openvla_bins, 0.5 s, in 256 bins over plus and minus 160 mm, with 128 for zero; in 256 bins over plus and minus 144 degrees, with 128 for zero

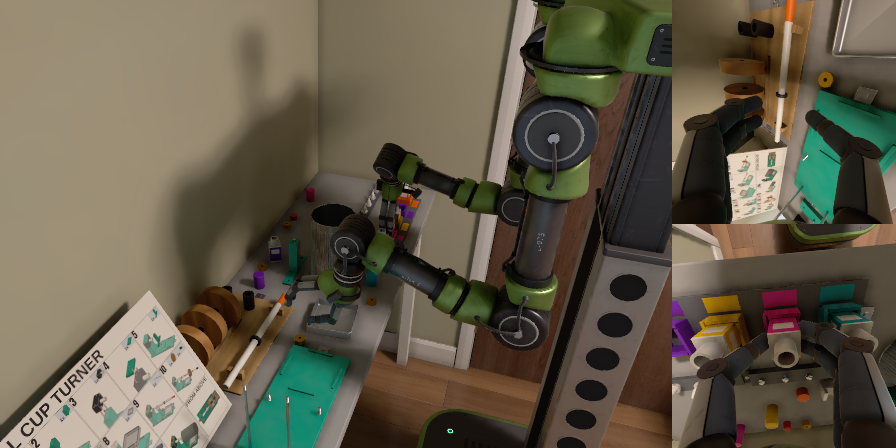R 156 -3 1693, -4 87 48, -31 45 -84, 27, tips 0 -22 145, 12 22 146, -12 22 147. L -73 185 1254, -69 48 55, 66 72 20, 47, tips 0 33 145, 12 -31 147, -12 -31 147. Base. Camera 1751, 2 -85 -53

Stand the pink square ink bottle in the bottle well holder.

128 131 130 128 128 128 24 128 128 128 128 128 128 128 128 128 128 128 128 128 128 128 96 128 128 128 128 128 128 128 128 128 128 128 128
